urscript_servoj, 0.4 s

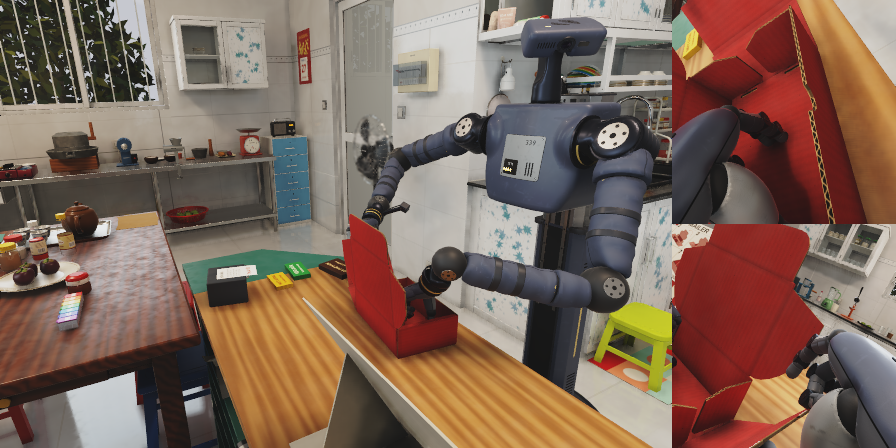R joints 26 70 -59 115 136 4 -60, 491 -194 862, 34 50 -80, 76 35 54, 41, tips 15 9 118, 15 85 118, 7 44 74, -10 40 66, -21 39 59. L joints 28 19 -38 91 56 -76 -45, 485 43 758, 0 3 -100, -16 99 2, 91, tips 15 5 124, 23 -98 126, 6 -105 125, -10 -40 66, -21 -39 59. Torso joints 679. Base. Camera 1054 769 1299, -42 -86 -29, -89 45 -3
servoj([0.4528, 1.2232, -1.0326, 2.0040, 2.3793, 0.0727, -1.0515]) # right
rq_move(147) # right
set_thumb([0.015, 0.009, 0.118]) # right
set_index([0.015, 0.085, 0.118]) # right
set_middle([0.007, 0.044, 0.074]) # right
set_ring([-0.010, 0.040, 0.066]) # right
set_little([-0.021, 0.039, 0.059]) # right
servoj([0.4840, 0.3242, -0.6566, 1.5895, 0.9715, -1.3281, -0.7768]) # left
rq_move(13) # left
set_thumb([0.015, 0.005, 0.124]) # left
set_index([0.023, -0.098, 0.126]) # left
set_middle([0.006, -0.105, 0.125]) # left
set_ring([-0.010, -0.040, 0.066]) # left
set_little([-0.021, -0.039, 0.059]) # left
set_torso([0.679])
set_base([0.000, 0.000, 0.0000])

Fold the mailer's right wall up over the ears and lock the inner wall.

servoj([0.6883, 1.2309, -1.2687, 2.0402, 2.3715, 0.1270, -1.0665]) # right
rq_move(143) # right
set_thumb([0.016, 0.008, 0.119]) # right
set_index([0.015, 0.086, 0.120]) # right
set_middle([0.007, 0.044, 0.075]) # right
set_little([-0.022, 0.039, 0.059]) # right
servoj([0.4901, 0.3219, -0.6691, 1.5712, 0.9580, -1.3422, -0.7724]) # left
rq_move(55) # left
set_index([0.023, -0.099, 0.126]) # left
set_middle([0.007, -0.090, 0.126]) # left
set_ring([-0.010, -0.041, 0.065]) # left
set_little([-0.021, -0.040, 0.059]) # left
set_base([0.000, 0.000, 0.0002])
